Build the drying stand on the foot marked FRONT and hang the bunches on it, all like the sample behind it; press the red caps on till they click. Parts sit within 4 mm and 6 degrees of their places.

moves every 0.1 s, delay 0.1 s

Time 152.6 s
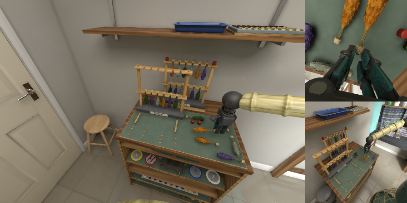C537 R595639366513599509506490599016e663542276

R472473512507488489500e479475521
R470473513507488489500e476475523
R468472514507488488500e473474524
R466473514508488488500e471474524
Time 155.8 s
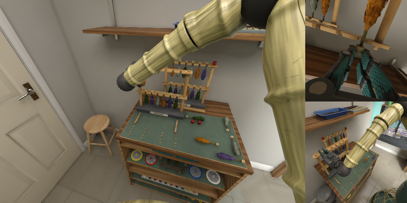C537 R484564427525500597403501525016e552494318

hold
hold
R501500500
hold
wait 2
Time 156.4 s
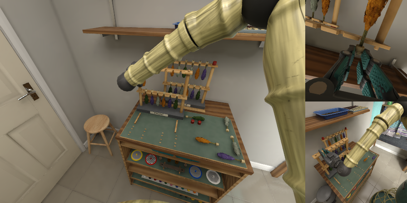C537 R484564427525500597403501525016e552494318

R501500505
R502499511
R504500516
R505500518
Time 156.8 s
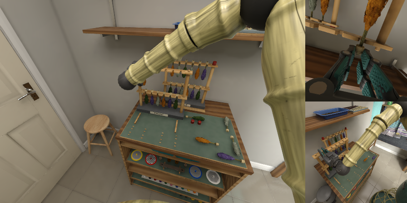C537 R485564430525500597403501525016e552495319

R504500516
R503500512
R502502506
R501502502500500500512
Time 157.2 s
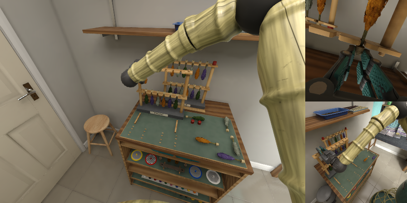C537 R487564436525500597403501525016e553497321

R500502500
hold
hold
R499499499
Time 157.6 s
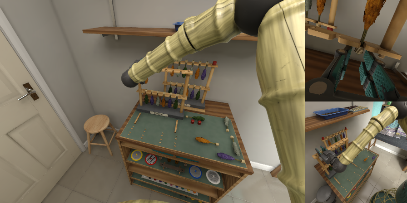C537 R487565436525500597403501525028e553498321

R498498491
R496498482500500500497
R494497474498499499500e504490492
R494497471496498498500
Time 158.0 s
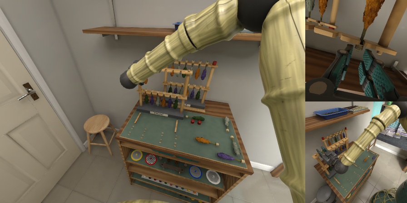C537 R485565429525501597403501525025e553495319

R499499478491496497500
R503502486486493496500
R509504490484492495500
R513508489484492494500
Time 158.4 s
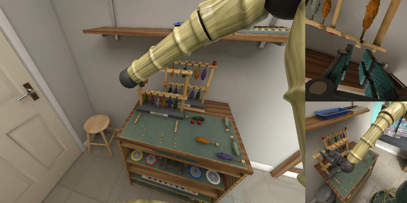C537 R486565422517517597402511515025e562489313

R515510487484491494500
R518511486484491494500
R522514485484491494500
R525516484484491495500
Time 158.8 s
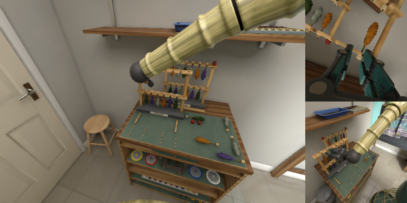C537 R493570417508536593402520500025e571485307

R527519483484490495500e536497484
R530520483485490494500e535498484
R533522483485490494500e532498484
R534523483485489494500e530498484
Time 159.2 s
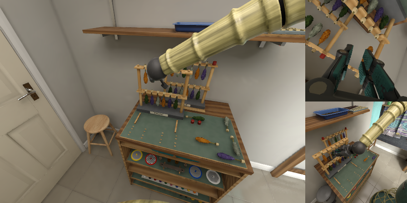C537 R505578409499556583405526481025e586483300

R535525483485489494500e528500485
R538528484486489494500
R539530485486488494500
R540530487486488494500e532512494
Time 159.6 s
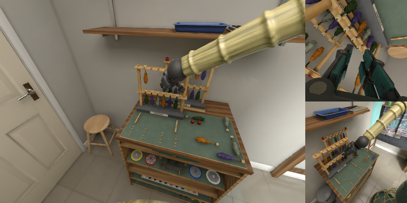C537 R521590402491573568413528459025e599484294

R540532488487488494500e539521499
R541534490487487494500e543529502
R541535493487486494500e544536505
R539535496487486494500e542540507
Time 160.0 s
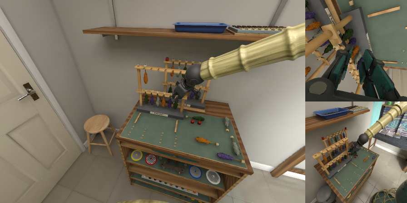C537 R541606396486587548427523436025e620496293

R537536498488486494500e537542509
R536537502489486495500e531542511
R534537507489485495500e523541515
R531537511489485495500e516540518
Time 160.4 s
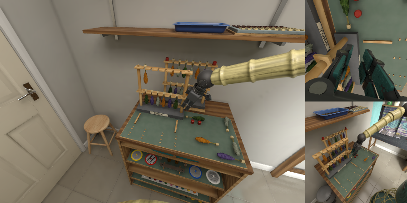C537 R557622397484595528444515419025e634514297

R527538516489485495500e508540523
R523537521490485496500
R517532523492486496500
R511526522493488497500
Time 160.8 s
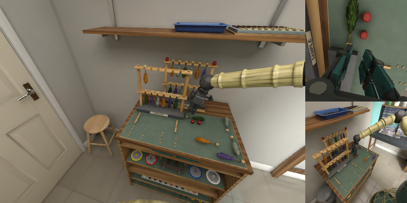C537 R567636403485598511461505408025e636527305

R506516516496492498500
R503509510498496499500
R502503504
R500501501
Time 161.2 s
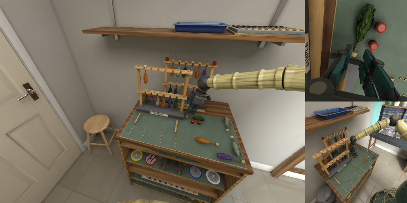C537 R569643410486599503472499404025e633536313

hold
R499499500500500499500
hold
R499501500
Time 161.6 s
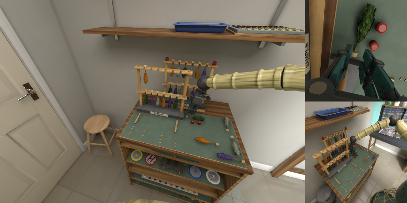C537 R569643410487599504472500404025e632536313

R498510501
R497520501e499513507
R497526501
R497524501
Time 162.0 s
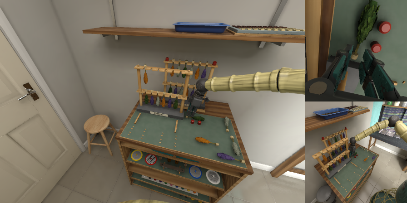C537 R569649410487599503472500404025e632538315

R496518501
R497512500
R499507500
R500504500
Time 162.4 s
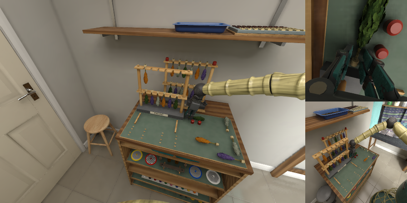C537 R568657410487599503472500404025e630542318

hold
hold
R499500500500500500489
hold
hold
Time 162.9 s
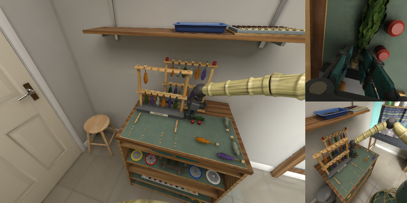C537 R568657411487599504472500404022e630543318

hold
R502499499
R505497498
R514497496
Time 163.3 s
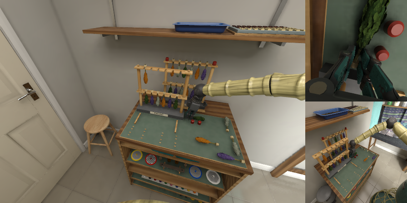C537 R568657410487599504472500404016e630543318

R526497492e518501485
R532499491e522503482
R531500492e519503484
R521502494
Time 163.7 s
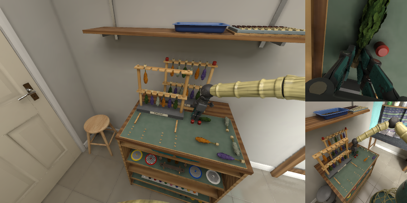C537 R581656407487599504472500404016e638543311

R510502496
R504501498500500500512
hold
R500500500
